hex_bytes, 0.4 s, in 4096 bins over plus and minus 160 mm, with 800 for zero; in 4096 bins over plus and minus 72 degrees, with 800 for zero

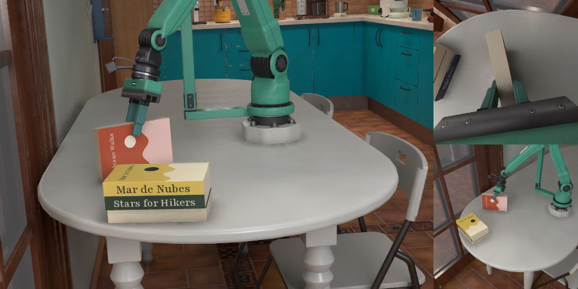R -213 308 1450, -26 94 -24, -57 5 82, 28. Camera 420, -1 24 97, 100 4 0

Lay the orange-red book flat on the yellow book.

9744E05EE9109749BFFFF
